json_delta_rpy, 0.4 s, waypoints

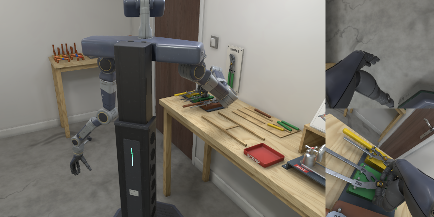R 618 -186 892, 2 1 -100, 77 64 3, 9, tips 17 30 106, 18 65 107, 7 44 74, -10 41 65, -21 39 59. L 107 468 496, -9 -47 -88, -15 -87 48, 96, tips 15 12 123, 21 -106 124, 4 -106 125, -13 -107 122, -28 -104 102. Base. Camera -1187 -453 1612, 87 26 -41, 29 -96 0

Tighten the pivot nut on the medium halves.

{"right": {"position": {"x": 1.3, "y": 2.1, "z": 1.1}, "rotation": {"roll": 0.9, "pitch": 0.1, "yaw": 39.8}, "grip": 0.02, "thumb": {"thumb_x": 0.0, "thumb_y": 5.0, "thumb_z": 0.0}, "index": {"index_x": 0.0, "index_y": -5.0, "index_z": 0.0}, "middle": {"middle_x": -0.8, "middle_y": -0.3, "middle_z": -0.2}, "ring": {"ring_x": 0.0, "ring_y": 0.0, "ring_z": 1.5}, "little": {"little_x": -0.1, "little_y": 0.0, "little_z": 0.5}}, "left": {"position": {"x": -0.1, "y": 0.3, "z": -0.2}, "rotation": {"roll": 0.1, "pitch": 0.0, "yaw": 0.0}}, "base": {"forward": 0.1, "left": -0.1, "turn_left": 0.0}}
